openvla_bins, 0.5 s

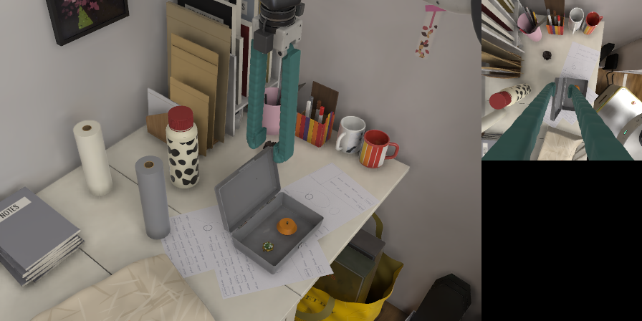R 65 -38 1125, 0 72 70, 76 46 -47, 46. Camera 946, 3 -74 -68

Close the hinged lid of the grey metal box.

118 120 151 119 130 128 62
